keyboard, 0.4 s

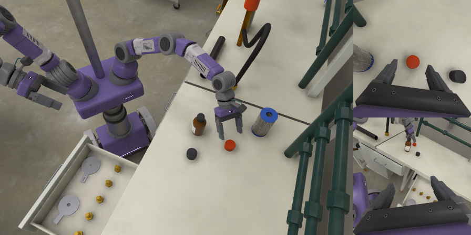R -393 689 506, 82 57 -10, 15 -39 -91, 94. L 243 879 474, 22 79 -57, -93 -1 -37, 75. Camera 1983, 2 85 53, 100 -2 0

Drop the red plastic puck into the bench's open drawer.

L> f1 s4
